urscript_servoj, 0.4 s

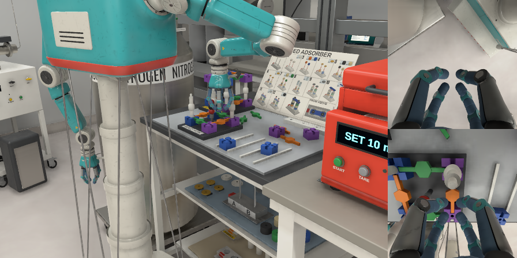R joints 44 52 -73 123 -125 82 48, 310 -215 969, 1 0 -100, -86 -51 -1, 23, tips 0 -19 124, 18 0 124, 0 18 123, -18 0 123. L joints -1 29 -71 50 -160 24 -36, 82 341 592, 0 0 -100, 0 -100 0, 20, tips 0 17 123, 17 0 123, 0 -17 123, -17 0 123. Torso joints 651. Base. Camera -755 -1005 1361, 71 62 -34, 64 -76 -4
servoj([0.7685, 0.9151, -1.2769, 2.1390, -2.1749, 1.4272, 0.8431]) # right
rq_move(209) # right
set_thumb([0.000, -0.019, 0.124]) # right
set_index([0.018, 0.000, 0.124]) # right
set_middle([0.000, 0.018, 0.123]) # right
set_ring([-0.018, 0.000, 0.123]) # right
servoj([-0.0251, 0.4984, -1.2330, 0.8692, -2.7917, 0.4108, -0.6283]) # left
rq_move(215) # left
set_thumb([0.000, 0.017, 0.123]) # left
set_index([0.017, 0.000, 0.123]) # left
set_middle([0.000, -0.017, 0.123]) # left
set_ring([-0.017, 0.000, 0.123]) # left
set_torso([0.651])
set_base([0.000, 0.000, 0.0000])

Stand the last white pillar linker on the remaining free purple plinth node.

servoj([0.8792, 1.0255, -1.1909, 2.2655, -1.9894, 1.4995, 0.8610]) # right
rq_move(202) # right
set_thumb([0.000, -0.020, 0.124]) # right
set_index([0.020, 0.000, 0.124]) # right
set_middle([0.000, 0.020, 0.123]) # right
set_ring([-0.020, 0.000, 0.124]) # right
servoj([-0.0282, 0.5046, -1.2298, 0.8842, -2.7978, 0.4190, -0.6244]) # left
set_middle([0.000, -0.016, 0.123]) # left
set_torso([0.649])
